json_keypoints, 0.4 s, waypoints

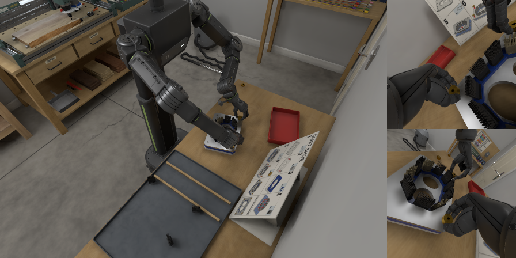R 543 -109 910, 0 0 -100, -2 100 0, 16, tips 12 24 104, 21 54 106, 5 52 105, -8 35 47, -18 35 43. L 480 72 910, 0 1 -100, -99 -17 -1, 16, tips 13 -25 104, 20 -53 105, 4 -54 105, -9 -35 47, -18 -35 43. Base. Camera 823 -736 1873, -41 48 -78, 80 59 -5
{"right": {"points": [542.9, -109.4, 1029.9, 543.7, -127.0, 909.9, 543.0, -91.2, 910.0], "thumb": [11.8, 24.5, 104.2], "index": [20.7, 53.7, 105.6], "middle": [5.4, 51.9, 105.4], "ring": [-8.0, 35.2, 47.4], "little": [-18.2, 34.9, 42.8]}, "left": {"points": [479.1, 71.0, 1030.1, 461.8, 69.1, 910.0, 497.5, 75.1, 910.2], "thumb": [13.0, -24.8, 104.4], "index": [19.8, -52.9, 105.0], "middle": [4.4, -54.2, 104.6], "ring": [-8.6, -34.6, 47.5], "little": [-18.4, -35.4, 42.5]}, "base": [0.0, 0.0, 0.000]}

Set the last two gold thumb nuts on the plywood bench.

{"right": {"points": [542.7, -109.5, 1033.1, 543.3, -119.5, 913.0, 542.9, -98.8, 913.1], "thumb": [14.6, 41.6, 98.8], "index": [18.7, 43.0, 102.6], "middle": [5.0, 42.9, 101.9], "ring": [-8.1, 34.9, 47.5], "little": [-17.9, 35.0, 42.7]}, "left": {"points": [479.0, 71.3, 1033.0, 468.9, 70.9, 913.0, 490.1, 74.5, 913.1], "thumb": [14.0, -42.5, 98.6], "index": [18.9, -45.1, 102.5], "middle": [4.8, -45.9, 101.1], "ring": [-8.6, -35.5, 46.6], "little": [-18.1, -35.4, 42.3]}, "base": [0.0, -0.2, 0.000]}
